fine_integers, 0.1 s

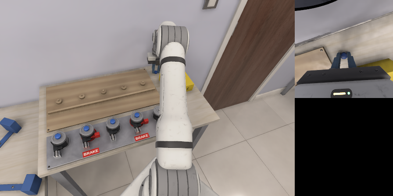R 519 -516 894, -1 0 -100, -65 -76 1, 21. Base. Camera 50 155 1594, 39 -52 -76, -74 -66 6
51933,-51597,89445,29402,-10969,-103,2051,0,0,0

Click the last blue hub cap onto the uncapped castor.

51927,-51462,90417,29401,-10968,-92,1001,-1,-1,3
